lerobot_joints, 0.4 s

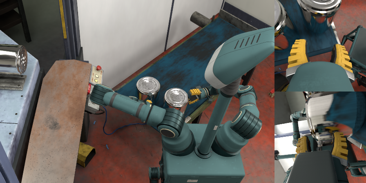R joints 32 101 33 51 12 84 -43, 531 -32 129, -37 93 -1, 1 -1 -100, 62. L joints 67 65 32 118 13 10 -133, 424 213 140, 31 -70 -65, -92 -40 0, 62. Torso joints 25. Camera -855 435 1812, 65 -6 -76, -2 -100 6
{"right_j1.pos": 31.7, "right_j2.pos": 101.3, "right_j3.pos": 32.8, "right_j4.pos": 50.9, "right_j5.pos": 11.7, "right_j6.pos": 84.4, "right_j7.pos": -43.5, "right_grip.pos": 72, "left_j1.pos": 67.3, "left_j2.pos": 65.3, "left_j3.pos": 32.0, "left_j4.pos": 118.0, "left_j5.pos": 13.1, "left_j6.pos": 9.9, "left_j7.pos": -133.3, "left_grip.pos": 71, "t1.pos": 24.6}

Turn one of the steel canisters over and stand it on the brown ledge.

{"right_j1.pos": 33.6, "right_j2.pos": 101.7, "right_j3.pos": 34.2, "right_j4.pos": 49.2, "right_j5.pos": 14.2, "right_j6.pos": 82.5, "right_j7.pos": -43.0, "right_grip.pos": 70, "left_j1.pos": 66.7, "left_j2.pos": 67.7, "left_j3.pos": 33.9, "left_j4.pos": 119.2, "left_j5.pos": 14.3, "left_j6.pos": 4.7, "left_j7.pos": -131.8, "left_grip.pos": 70, "t1.pos": 24.5}
